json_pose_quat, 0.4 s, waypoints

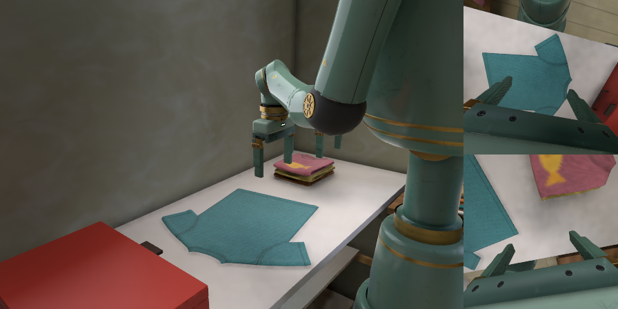R 376 -289 945, 0 0 -100, 0 -100 0, 110. L 344 55 997, 0 0 -100, 0 100 0, 110. Base. Camera -160 752 1312, 65 -70 -32, -74 -67 -3
{"right": {"position": [0.376, -0.289, 0.945], "rotation": [0.000, -1.000, 0.000, 0.001], "gripper": 0.110}, "left": {"position": [0.344, 0.055, 0.997], "rotation": [0.000, 0.000, -1.000, 0.000], "gripper": 0.110}, "base": [0.000, 0.000, 0.000]}

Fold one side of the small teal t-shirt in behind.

{"right": {"position": [0.376, -0.289, 0.875], "rotation": [0.000, -1.000, 0.000, 0.000]}, "left": {"position": [0.343, 0.054, 0.928]}}
